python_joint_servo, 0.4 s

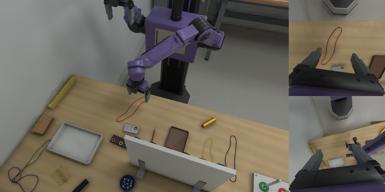R joints 170 17 44 66 47 -158 101, 391 -165 459, 0 0 -100, 0 100 0, 94. L joints 138 -12 36 69 7 -84 57, 525 -38 114, -1 0 -100, 13 99 0, 94. Torso joints 604. Camera 1059 241 950, -53 -24 -81, -39 92 -2
right.servo_j([2.960, 0.294, 0.761, 1.146, 0.820, -2.758, 1.768])
right.gripper.move(0.094)
left.servo_j([2.404, -0.215, 0.633, 1.212, 0.130, -1.460, 1.000])
left.gripper.move(0.094)
torso.move(0.604)

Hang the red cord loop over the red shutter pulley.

right.servo_j([2.960, 0.294, 0.761, 1.146, 0.821, -2.759, 1.768])
left.servo_j([2.369, -0.241, 0.622, 1.207, 0.107, -1.404, 0.985])
